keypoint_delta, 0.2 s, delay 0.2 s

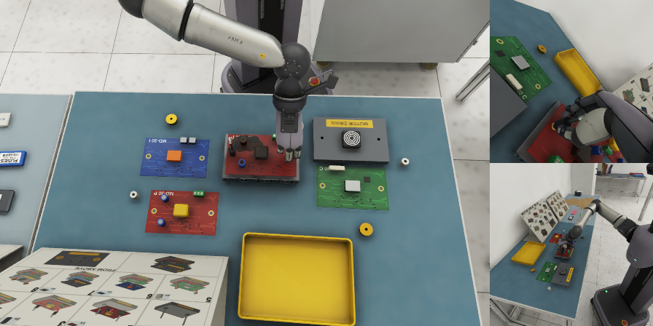R 70 703 305, 0 100 0, -5 0 -100, 8, tips 13 28 104, 20 50 105, 5 48 105, -8 35 48. Base. Camera 775, -4 93 36, 100 5 0

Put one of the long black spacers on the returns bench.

R500431500500500492500500508t501512497i499494498m500495498r500501499 B500500500
